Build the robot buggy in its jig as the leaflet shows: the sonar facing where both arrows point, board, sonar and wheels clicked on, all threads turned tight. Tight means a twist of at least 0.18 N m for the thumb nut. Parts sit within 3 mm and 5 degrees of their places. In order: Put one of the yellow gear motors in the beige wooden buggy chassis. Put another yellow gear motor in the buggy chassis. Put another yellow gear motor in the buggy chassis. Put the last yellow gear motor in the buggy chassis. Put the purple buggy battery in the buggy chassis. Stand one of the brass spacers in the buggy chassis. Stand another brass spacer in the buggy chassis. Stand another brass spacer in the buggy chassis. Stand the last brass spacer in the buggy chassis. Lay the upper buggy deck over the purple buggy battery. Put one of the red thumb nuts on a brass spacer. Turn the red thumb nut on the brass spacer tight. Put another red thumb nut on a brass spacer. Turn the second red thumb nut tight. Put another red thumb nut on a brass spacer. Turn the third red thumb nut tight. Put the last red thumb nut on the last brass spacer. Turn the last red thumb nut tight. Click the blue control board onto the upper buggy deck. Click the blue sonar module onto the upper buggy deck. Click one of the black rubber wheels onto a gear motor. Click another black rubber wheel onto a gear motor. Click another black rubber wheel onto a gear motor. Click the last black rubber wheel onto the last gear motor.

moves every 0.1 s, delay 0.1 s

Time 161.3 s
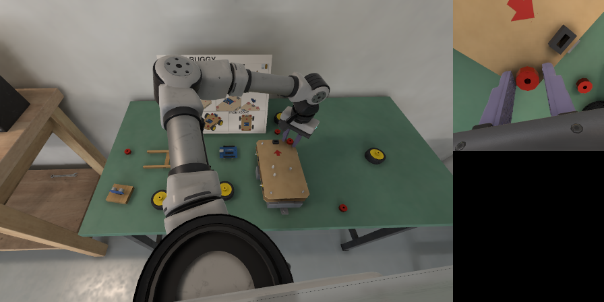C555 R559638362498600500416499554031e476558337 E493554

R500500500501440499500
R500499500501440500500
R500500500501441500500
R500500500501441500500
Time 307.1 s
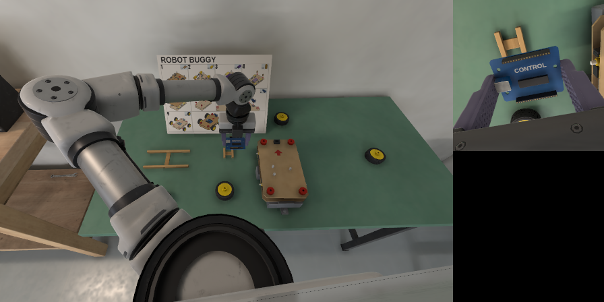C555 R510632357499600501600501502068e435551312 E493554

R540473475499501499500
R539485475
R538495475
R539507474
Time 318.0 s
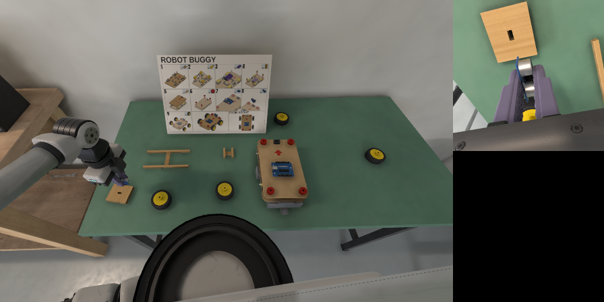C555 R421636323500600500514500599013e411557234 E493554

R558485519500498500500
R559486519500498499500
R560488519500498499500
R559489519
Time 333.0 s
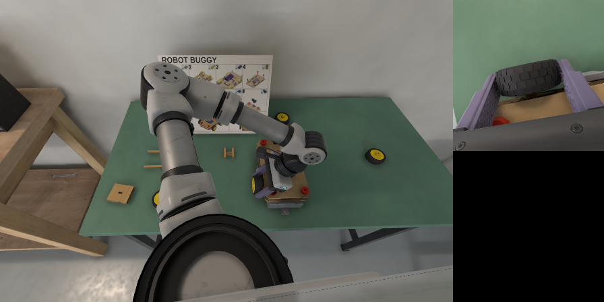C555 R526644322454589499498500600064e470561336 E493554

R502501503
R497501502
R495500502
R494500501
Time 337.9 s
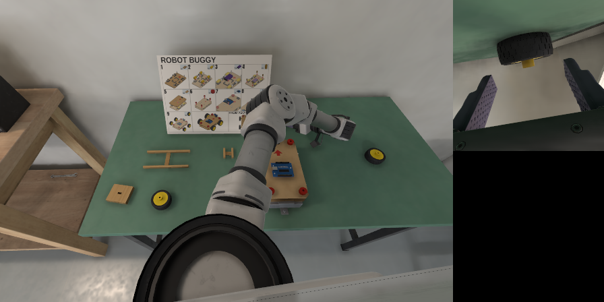C555 R565647404441542569424500435076e526575337 E493554

R492515510
R493511508
R495507505
R498503502
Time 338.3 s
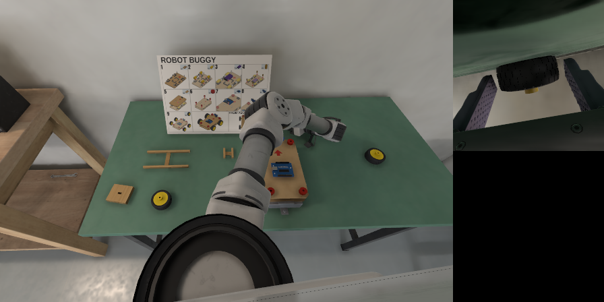C555 R562653407441543569424501435076e526580337 E493554

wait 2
R500500500500500500460
R500500500500500500460
R500500500500500500460
hold
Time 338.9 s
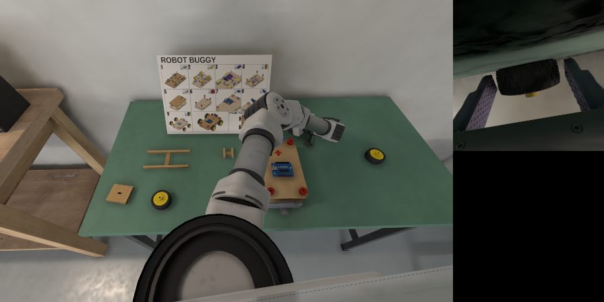C555 R561653407441543569424501435076e525580337 E493554

R500500500500500500460
R500500500500500500490
R500499500500500500490
R500495500500500500490
R500489500
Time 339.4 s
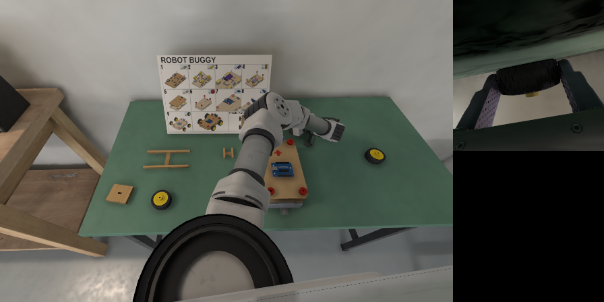C555 R561653407442543569424501435064e525580337 E493554

R499479500499500501500
R498469498498501502500
R495460494493502504500
R492454489488504507500
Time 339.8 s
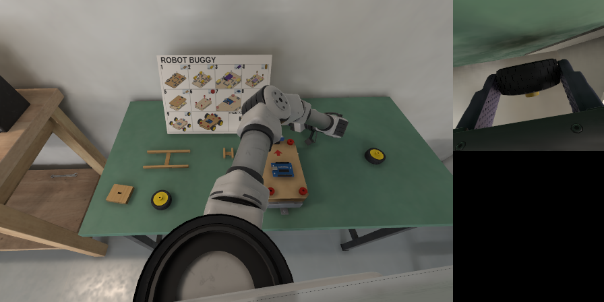C555 R561646407441543569423499436064e523575338 E493554

R487449484481507511500
R482446479476509514500
R480447476472511515500
R479451475470513515500
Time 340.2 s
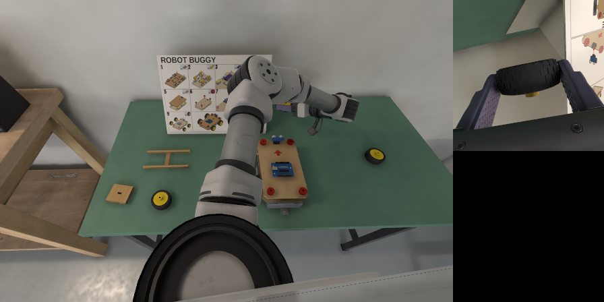C555 R557626401442550564420475446064e513557338 E493554

R479458475469514514500
R479465474469515513500
R480473474469516512500
R480480474470518511500
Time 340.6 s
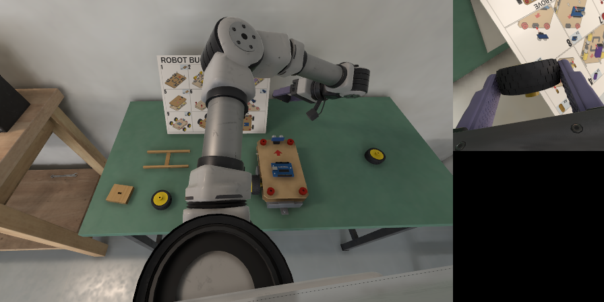C555 R548609391442563552420444480064e501541335 E493554

R480488474470519510500
R480495474470520509500
R480502474470520508500
R480509474471521506500
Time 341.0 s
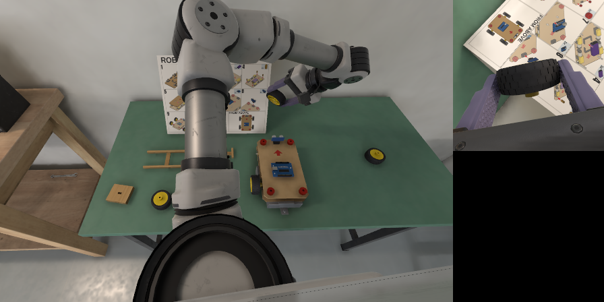C555 R541603381445574539430434525064e491533332 E493554

R480517474471521505500
R480524474472522504500
R480531474472523503500
R480538473473524501500
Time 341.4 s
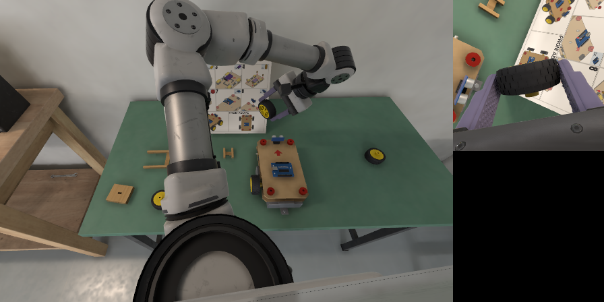C555 R533609370448582524449448568064e481535331 E493554

R480545474473524500500
R481551474474524498500
R483552476477522498500
R485548479481519497500
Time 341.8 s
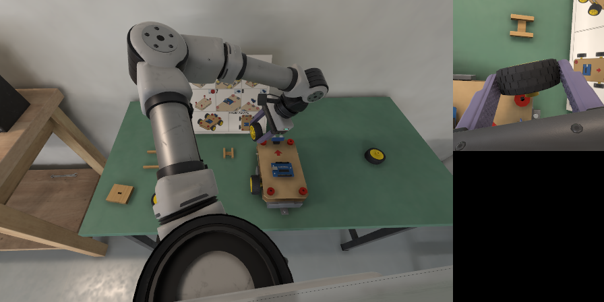C555 R525626360453588509477478595064e470544332 E493554

R489536486486514498500
R493523492491509498500
R498511496
R499504498
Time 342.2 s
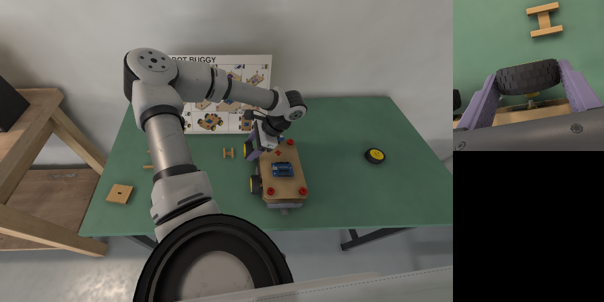C555 R520641354457590500497499600064e465553332 E493554

R500500500500500500500
R500500500
hold
R501501500
R502502500
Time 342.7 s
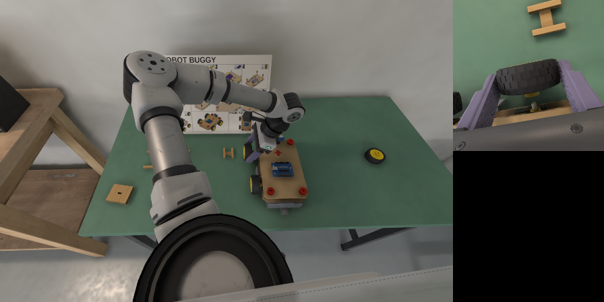C555 R520642353458591499498500600064e464554332 E493554

R503504500500501500500
R505506500
R506506500500501501500
R507504500
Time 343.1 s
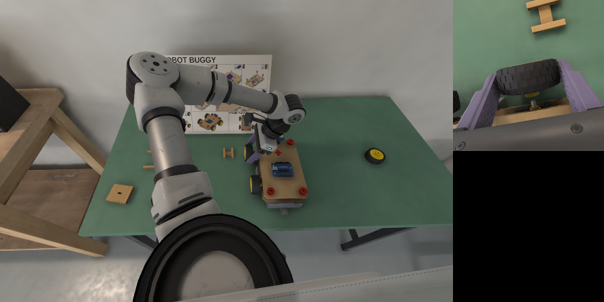C555 R521643353458591499499500600064e466555333 E493554

R506501500
R505500500
R504500500
hold
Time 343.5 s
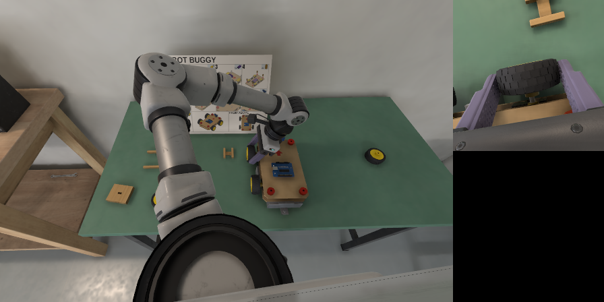C555 R523644353456590499499500600064e468556334 E493554

hold
R501500500
R500500500
R498499500
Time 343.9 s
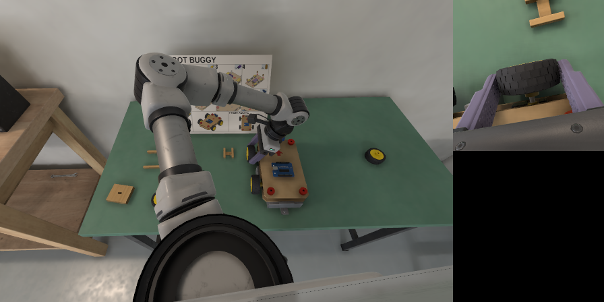C555 R523645353456590500499500600064e468556334 E493554

R497499500
R497500500
hold
hold
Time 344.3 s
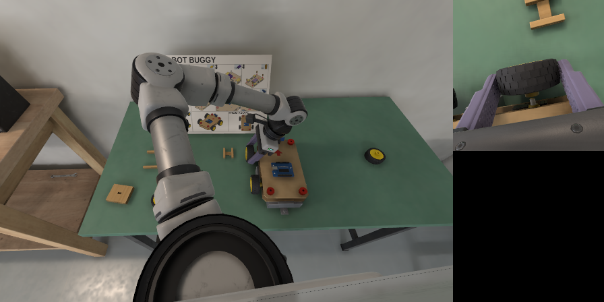C555 R522644353457590500500500600064e467556334 E493554

hold
R500499500500501499500
R501499500
R504499500
R506500500
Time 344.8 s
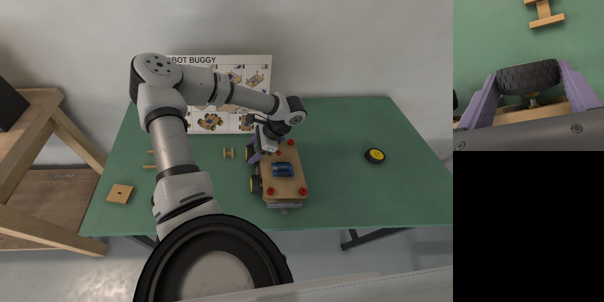C555 R522644353458591500501500600064e466555333 E493554

R505500500
R503500500
hold
R501500500
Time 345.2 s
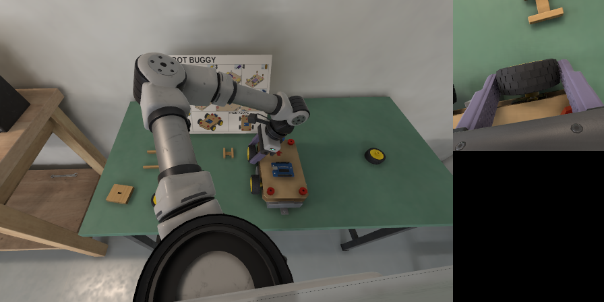C555 R524644353458591500500500600064e468556334 E493554

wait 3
R502500500
R505500500
R509500500
R513500500
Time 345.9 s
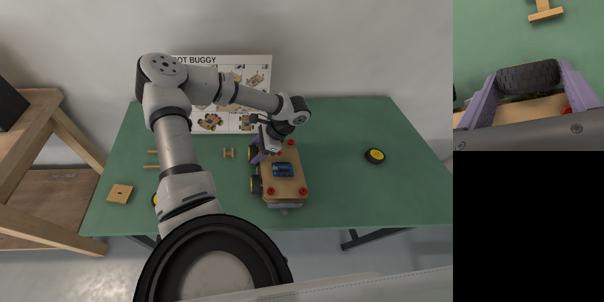C555 R524644353457590500500500600064e469556334 E493554

R515500500
R516501500
R515501500
hold
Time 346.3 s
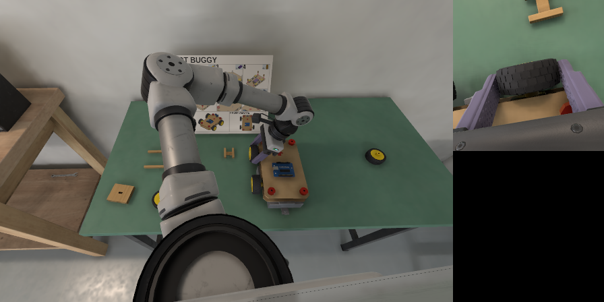C555 R526644353455589499500501600064e472556336 E493554

R513501500
R510501500
R505501500
R500501500
R498500500
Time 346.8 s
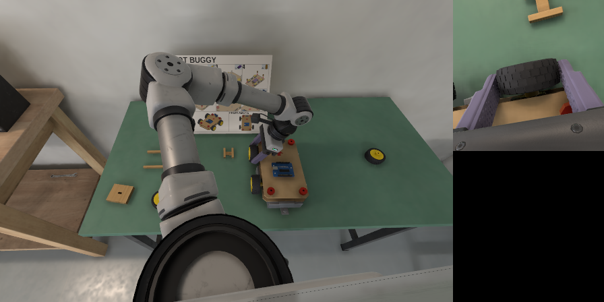C555 R525644353456590500500500600064e471556335 E493554

R496500500
hold
hold
hold
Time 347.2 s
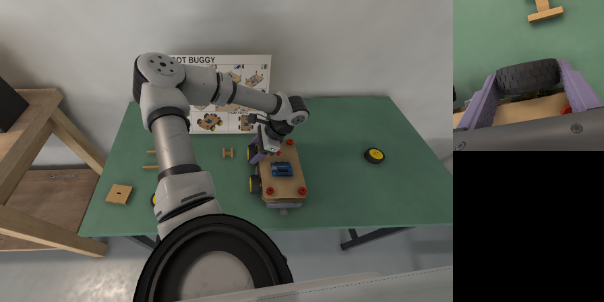C554 R522644353458591499499500600064e466556333 E493554

R498500500500501501512
hold
hold
hold
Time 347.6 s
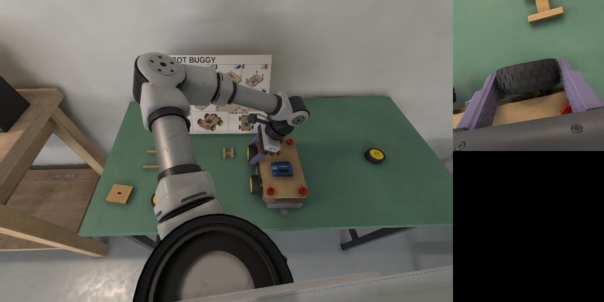C555 R523644353458591500501500600070e468556334 E493554

R500500500500500500500
hold
R500497500
R499492500
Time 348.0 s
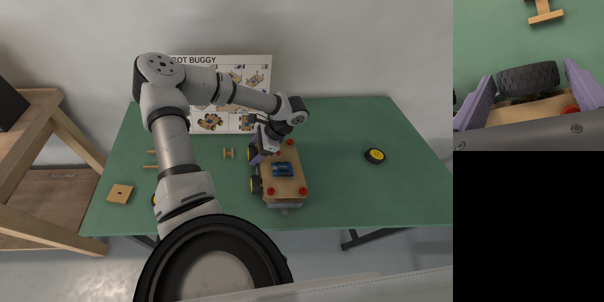C555 R523644353458591500501500600076e468556334 E493554

R498484500
R498474500e495489495
R505470500503498500500
R515473500508494499500
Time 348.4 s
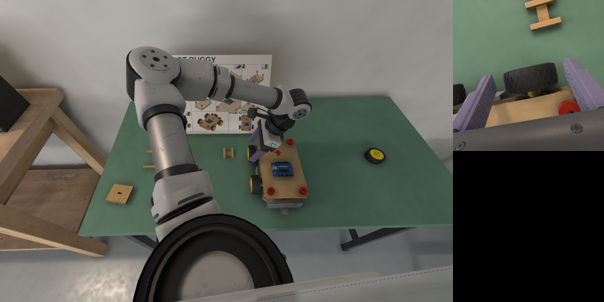C555 R523637353458591500501500600076e466552333 E493554

R531479499514490497500
R545486499520487495500
R557490499524485494500
R562492499526483492500
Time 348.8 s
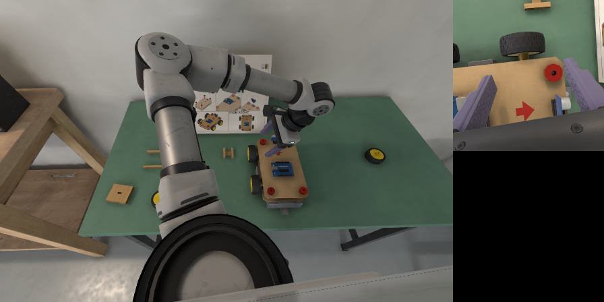C555 R536629353461591514486479597076e472547333 E493554

R565493500526482490500
R565495499526482487500
R565497499525482486500
R565499499525483484500
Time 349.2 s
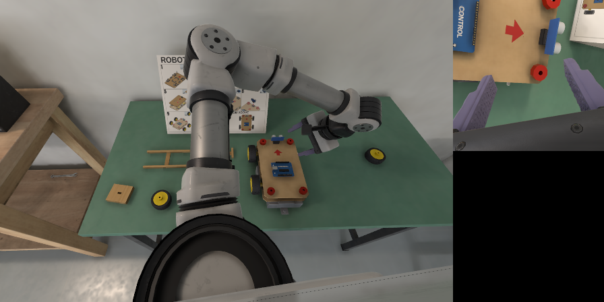C555 R562626353467587537459451577076e494545337 E493554

R565500499525484483500
R565502498524485481500
R565504498523486480500
R565506498523486478500
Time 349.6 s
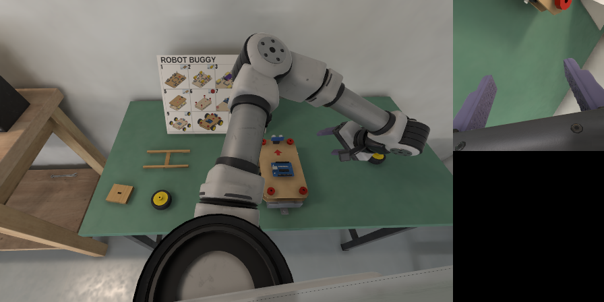C555 R588626352476578558432444547076e517548336 E493554

R565507498522487477500
R566509498521488476500
R566511498520490475500
R566513498520491473500
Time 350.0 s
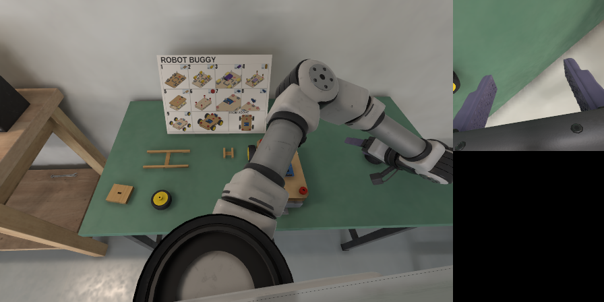C555 R614630351486564576410459517076e539557330 E493554

R562514497518493474500
R556513497516495476500
R543511498513496481500
R529509499509498486500
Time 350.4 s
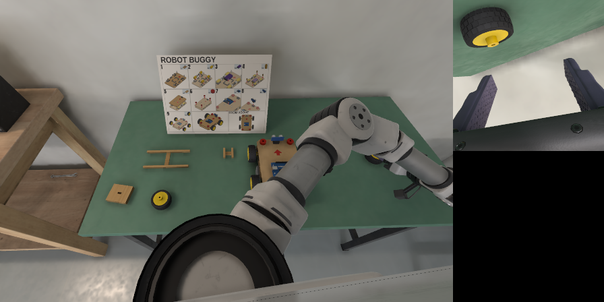C555 R638635350496547588401490501076e558570319 E493554

R516505500505499492500
R506502502
hold
hold
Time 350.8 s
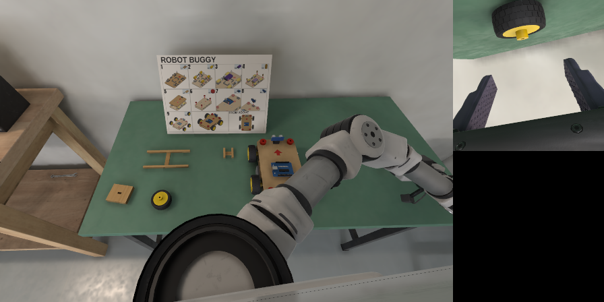C555 R644637349499542591400500499076e564575313 E493554

hold
R500504501
R500509502
R500519504
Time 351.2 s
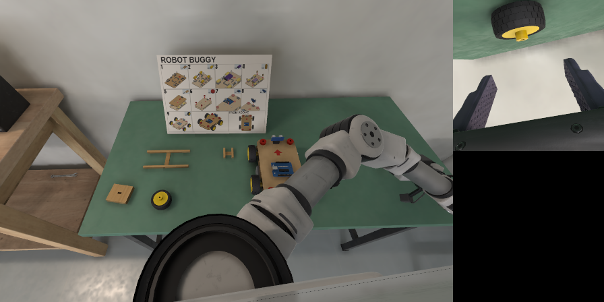C555 R644638350499542591400500499076e564575313 E493554

R501525506
R500528508
R500525510500501499500
R500520512
